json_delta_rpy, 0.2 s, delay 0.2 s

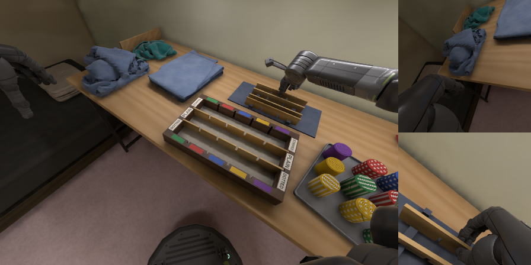R 630 -507 47, 7 -8 -99, 70 -71 10, 1, tips 15 39 124, 23 55 125, 7 55 125, -10 40 61, -21 40 56. L 497 284 237, 0 0 -100, -100 0 0, 96, tips 15 12 123, 21 -106 124, 4 -106 125, -13 -107 122, -28 -104 102. Base. Head -11 43. Camera 155 -17 466, 59 -14 -79, -19 -98 3

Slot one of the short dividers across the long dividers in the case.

{"right": {"position": {"x": -5.4, "y": 18.3, "z": 31.1}, "rotation": {"roll": 0.0, "pitch": -0.1, "yaw": 4.6}, "grip": 0.00, "ring": {"ring_x": 0.0, "ring_y": 0.5, "ring_z": -1.5}, "little": {"little_x": -0.2, "little_y": 0.6, "little_z": -1.6}}}
